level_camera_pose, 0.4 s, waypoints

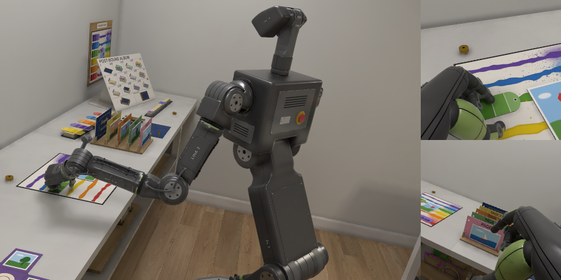R 80 503 1715, -42 82 -39, -90 -44 5, 50, tips 15 2 124, 15 91 125, 6 44 74, -10 40 66, -21 39 60. L -398 708 1236, 8 83 55, 99 -2 -10, 18, tips 15 -23 124, 15 -69 125, 6 -43 74, -10 -40 66, -21 -39 59. Base. Camera 727, 6 36 93, 99 -16 0
R520626679458582461410456505050t500500500i500500500m500500500r500500500l500500500 L400677559508583555599498490018t500500500i500500500m500500500r500500500l500500500 B500500500

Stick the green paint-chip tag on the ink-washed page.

Rt500501500i500501501m500500499 L400666560500583556600501498019t500501500i499498500
